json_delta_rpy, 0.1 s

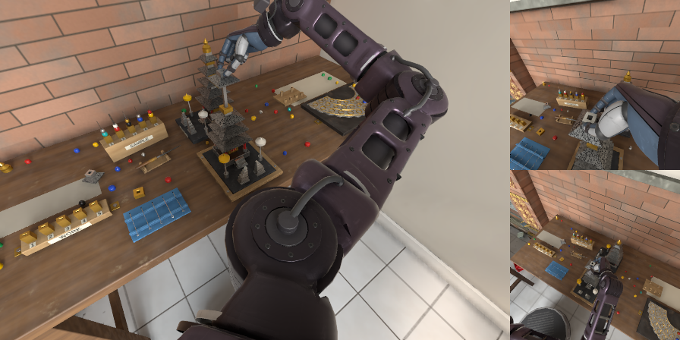R 272 -560 1085, 43 51 -74, 77 -64 0, 8, tips 13 24 104, 13 52 105, 6 38 53, -8 36 47, -18 35 43. Base. Head -75 49. Camera 69 -79 1330, 17 -63 -75, -97 -26 0

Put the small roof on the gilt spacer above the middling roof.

{"arm": {"position": {"x": 0.3, "y": -0.5, "z": -1.0}, "rotation": {"roll": -0.1, "pitch": -0.5, "yaw": 0.0}, "grip": 0.00}}
